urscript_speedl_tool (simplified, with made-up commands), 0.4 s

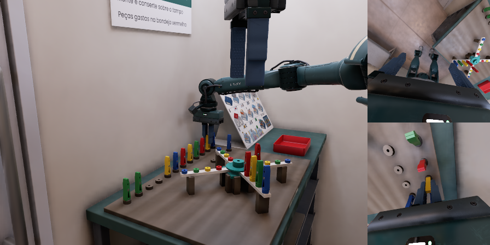R 92 328 1090, 0 100 0, -84 0 54, 11. L 82 25 398, 0 100 0, 1 0 100, 110. Base. Camera 387, 0 23 97, 100 1 0

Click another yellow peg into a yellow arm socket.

right: speedl(in_tool([0.006, -0.008, -0.045, 0.00, 0.00, 0.02]), a=5)
right: rq_move(255)
left: speedl(in_tool([0.000, 0.000, 0.000, 0.00, 0.00, 0.00]), a=5)
left: rq_move(0)
set_base([0.000, 0.000, 0.000])
